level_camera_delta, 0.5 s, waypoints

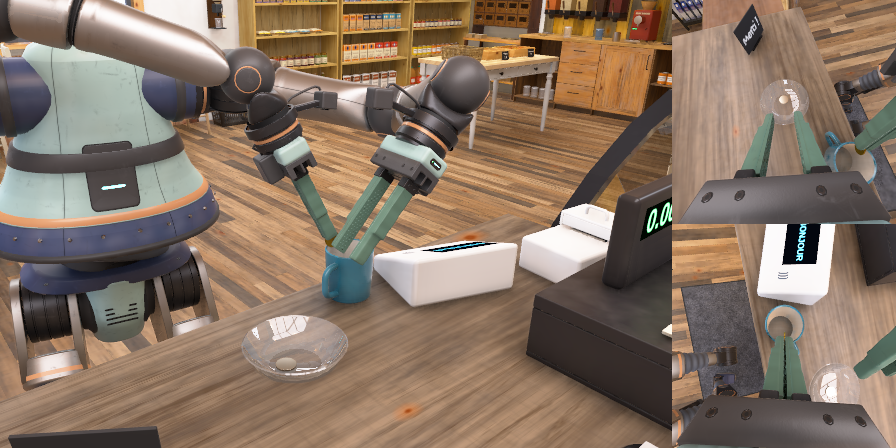R -10 312 752, 42 90 8, 40 -11 -91, 1. L 21 285 631, -55 76 -35, -52 1 86, 29. Camera 1299, 0 38 93, 100 -1 0

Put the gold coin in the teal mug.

R508508504500501500499 L499500500501500500500
